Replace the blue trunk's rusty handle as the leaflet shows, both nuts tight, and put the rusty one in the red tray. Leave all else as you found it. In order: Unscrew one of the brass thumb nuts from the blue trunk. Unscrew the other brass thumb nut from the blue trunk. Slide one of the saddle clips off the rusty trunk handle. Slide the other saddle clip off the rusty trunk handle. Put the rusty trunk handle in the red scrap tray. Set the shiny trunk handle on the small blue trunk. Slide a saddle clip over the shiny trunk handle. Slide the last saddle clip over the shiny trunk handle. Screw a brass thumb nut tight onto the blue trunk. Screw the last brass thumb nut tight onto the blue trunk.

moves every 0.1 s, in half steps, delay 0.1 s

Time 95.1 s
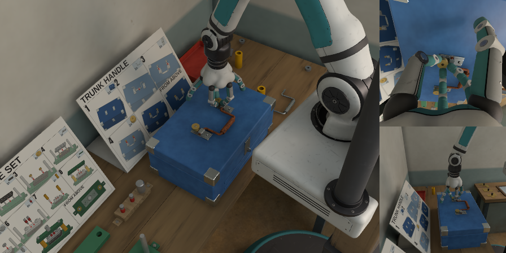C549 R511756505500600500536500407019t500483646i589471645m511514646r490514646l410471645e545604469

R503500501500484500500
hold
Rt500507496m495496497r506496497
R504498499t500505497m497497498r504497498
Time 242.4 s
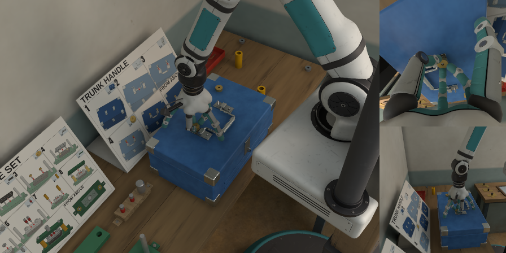C549 R493756479500600500550500586018t500483646i590471645m510514645r490514646l411471645e535604455

R503500501500604500500
R503500501500604500500
R503498501500602500500
R503500501500602500500
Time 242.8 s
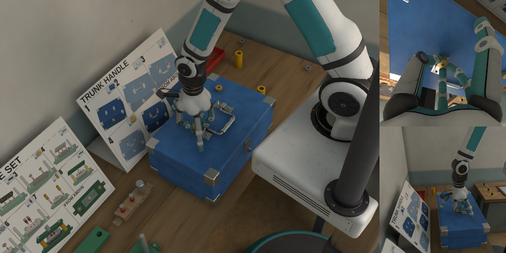C549 R493756479500600500597500526018t500483646i590471645m510514645r490514646l411471645e535604456

R503500501500590500500t501507496m497497498
R503498501500552500500
hold
hold
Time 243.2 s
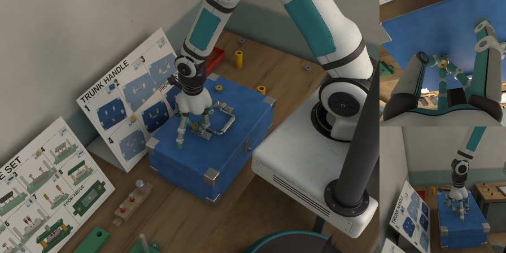C549 R493756479500600500597500475018t500484646i590471645m510514645r490515646l411471645e535604456

R503496501t501503499i502499499m498499500r502497499l498499499
R503494501500492500500t500501500i501500499m499499500r501499500l499500499
R503496501500456500500t500499500i499500500m501500500r500501500l501500500
R503498501500418500500t500498501i499500500m501501500l501500500
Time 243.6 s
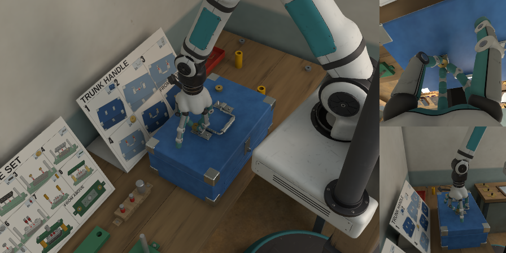C549 R493756479500600500598500481016t500486645i590471645m509514645r490514646l410471645e536604455

R503500501500402500500t500497500r499502500
R503500501498398501500m501502500
R504498499498398501500t500497500m502502500r498502500
R504498499501398502500m501501500
